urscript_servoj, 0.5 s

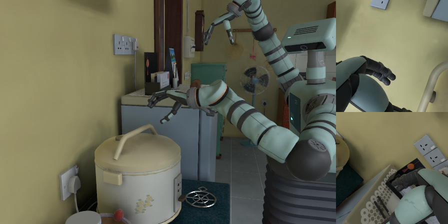R joints 152 37 -84 70 -111 119 -154, 403 38 574, 0 0 -100, 100 0 0, 81, tips 13 -10 103, 18 89 104, 3 90 105. L joints 38 75 -9 118 54 -57 36, 575 328 347, 72 16 -67, -66 44 -61, 55, tips 13 -5 105, 18 -73 106, 4 -73 105. Torso joints 258. Camera 355 1136 527, 22 -95 -21, -97 -22 0
servoj([2.6599, 0.6471, -1.4696, 1.2182, -1.9337, 2.0825, -2.6956]) # right
rq_move(0) # right
set_thumb([0.013, -0.010, 0.103]) # right
set_index([0.018, 0.089, 0.104]) # right
set_middle([0.003, 0.090, 0.105]) # right
servoj([0.6634, 1.3034, -0.1634, 2.0566, 0.9425, -0.9997, 0.6289]) # left
rq_move(80) # left
set_thumb([0.013, -0.005, 0.105]) # left
set_index([0.018, -0.073, 0.106]) # left
set_middle([0.004, -0.073, 0.105]) # left
set_torso([0.258])

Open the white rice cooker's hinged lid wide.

servoj([2.6541, 0.6475, -1.4687, 1.2219, -1.9345, 2.0777, -2.6914]) # right
servoj([0.6707, 1.2561, -0.1937, 2.0159, 0.8887, -0.9891, 0.6168]) # left
rq_move(133) # left
set_thumb([0.013, -0.015, 0.105]) # left
set_index([0.018, -0.064, 0.106]) # left
set_middle([0.004, -0.062, 0.105]) # left
